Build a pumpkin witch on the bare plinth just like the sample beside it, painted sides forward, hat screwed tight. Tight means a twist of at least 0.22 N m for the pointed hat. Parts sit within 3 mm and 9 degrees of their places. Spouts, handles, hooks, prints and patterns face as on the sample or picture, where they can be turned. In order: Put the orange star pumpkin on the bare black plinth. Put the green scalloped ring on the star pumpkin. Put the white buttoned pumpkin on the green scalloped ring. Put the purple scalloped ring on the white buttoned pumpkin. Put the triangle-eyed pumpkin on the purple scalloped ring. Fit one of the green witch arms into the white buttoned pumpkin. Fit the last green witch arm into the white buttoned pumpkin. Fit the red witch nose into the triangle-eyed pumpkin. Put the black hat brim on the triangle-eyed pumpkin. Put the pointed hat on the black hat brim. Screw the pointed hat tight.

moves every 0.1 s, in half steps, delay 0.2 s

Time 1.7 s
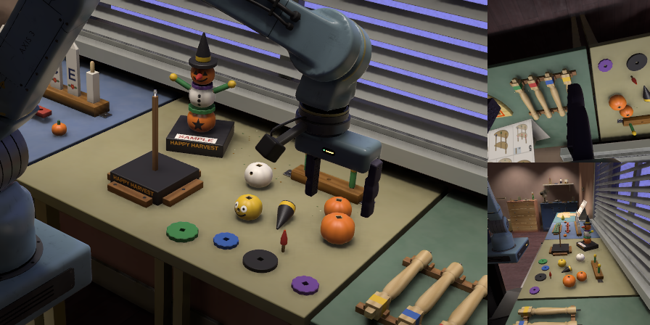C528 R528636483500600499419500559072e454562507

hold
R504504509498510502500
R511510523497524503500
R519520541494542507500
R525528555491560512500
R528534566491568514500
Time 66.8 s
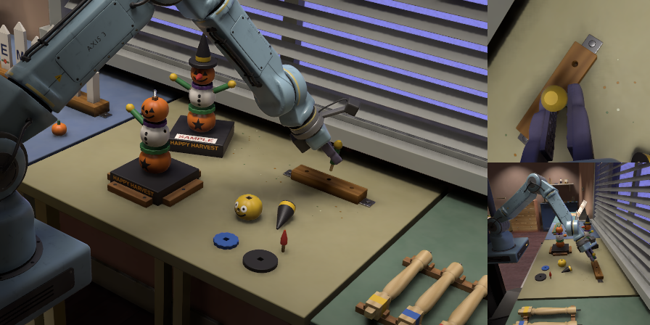C528 R554685606562577516516507402011e466589581

R464490498503504513500e464492523
R460488497505504513500e466488515
R429482496509508523500e453472508
R392474498515512534500e437454496
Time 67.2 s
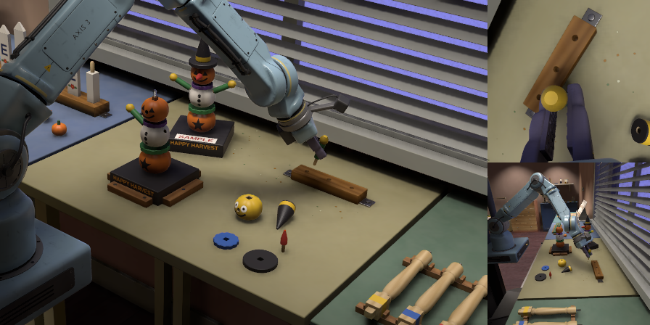C528 R546682606555582517512512401011e456587588

R373468498519514541500e434444483
R369472497521514544500
R369474499521514542500
R366476502521512542500
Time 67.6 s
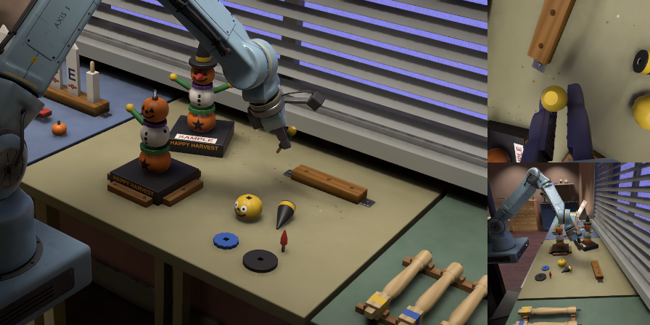C528 R526677605538590522501524403011e444578587

R367478507524512540500
R369480509524512538500
R387484509521512533500
R409488510516510528500
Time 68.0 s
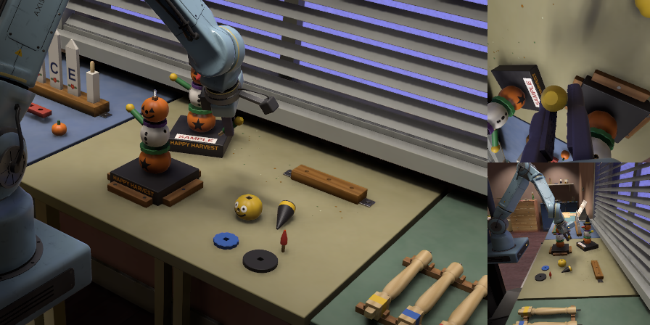C528 R497672606513593535482537409011e433567578

R447494507511504517500
R481498504
hold
hold
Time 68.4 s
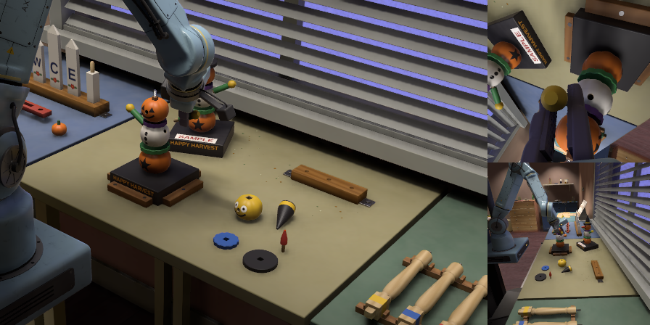C528 R478669608498589546468543416011e428561571

R497504493
R494508488
R489514483
R488516481
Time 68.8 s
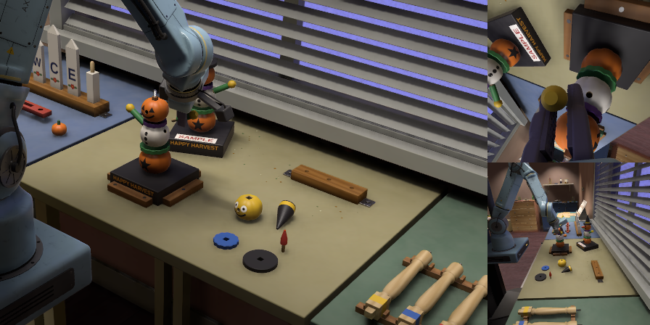C528 R478669607498589546469543416011e428561571

R491514488
R490510498
R491508504
R490506506
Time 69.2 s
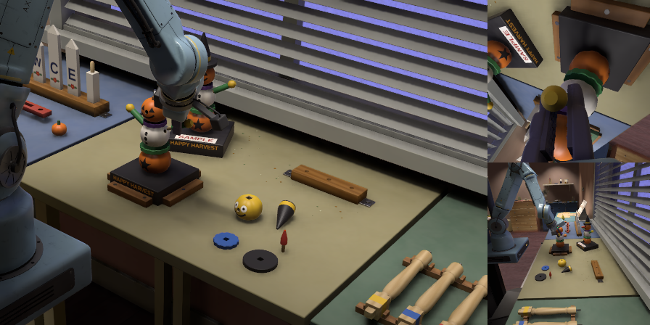C528 R475672604498588547468544416011e429561571

R490506508
R490508508
R488508509
R488508509
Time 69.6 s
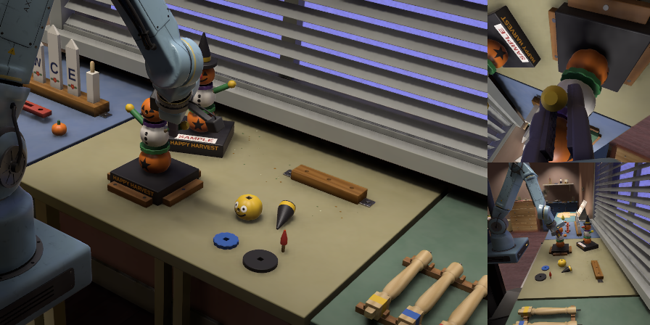C528 R474674605498589546469544416011e429561571

R490510508
R493508505
hold
R494508507
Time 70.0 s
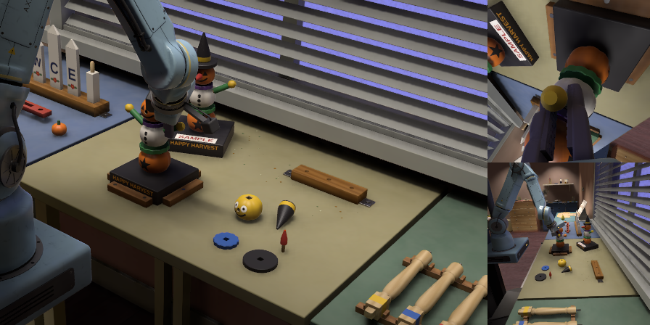C528 R472675606498588547468544416010e428562573

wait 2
R497506503
R500504502
R502500500
R504498499
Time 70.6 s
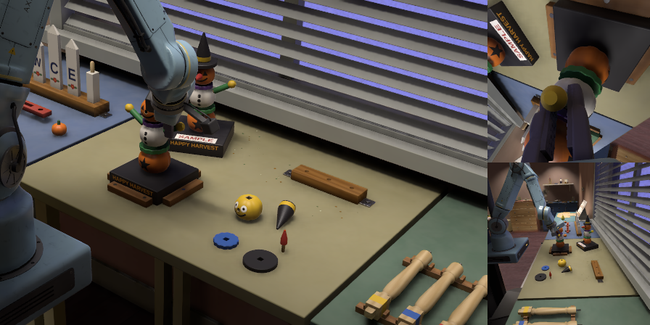C528 R472675606498588547468544416010e428562572

hold
hold
hold
R500500500
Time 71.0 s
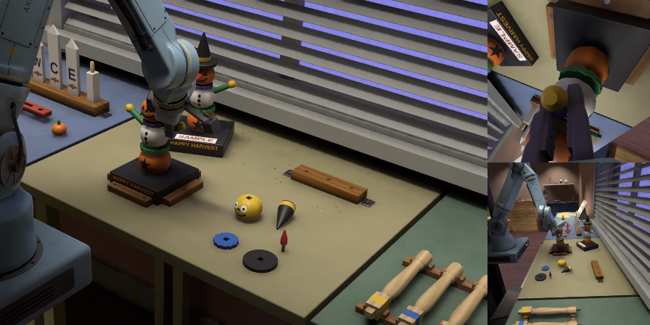C528 R472675606498589546469543416010e428562572

R500500500500502500512
hold
R500500502
hold
hold
